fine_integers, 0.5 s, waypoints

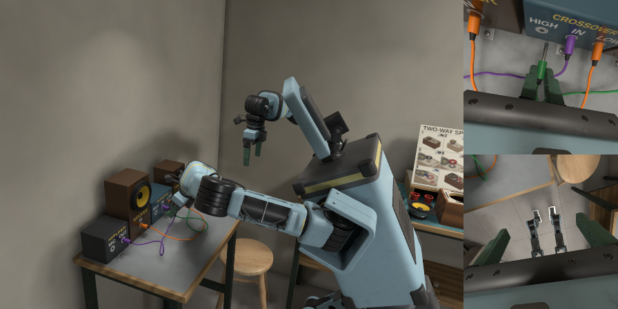R 429 -47 271, 0 0 -100, 0 -100 0, 110. L 662 154 56, 48 2 -87, 5 -100 1, 13. Camera 16 1095 742, 38 -86 -36, -90 -42 6
42938,-4714,27109,-31407,6,-15,11000,66151,15369,5612,-30341,-833,-7848,1266

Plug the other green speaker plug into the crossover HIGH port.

42957,-4722,27102,-31406,6,-14,11000,67655,16556,5275,-30344,-814,-7841,0
